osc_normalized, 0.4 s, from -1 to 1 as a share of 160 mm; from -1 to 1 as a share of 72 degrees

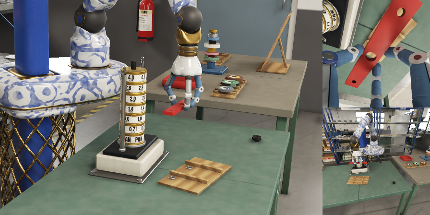R 109 -490 953, 0 -1 -100, 49 -87 1, 35, tips 0 -32 147, 20 12 145, -18 11 146. Base. Camera -873 -1679 1384, 58 77 -28, 81 -59 4

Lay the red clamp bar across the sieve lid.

[-0.105, 0.312, 0.467, -0.001, -0.002, 0.035, 0.71, 0.000, 0.000, 0.000, 0.000, 0.000, 0.000, 0.000, 0.000, 0.000, 0.000, 0.000, 0.000]
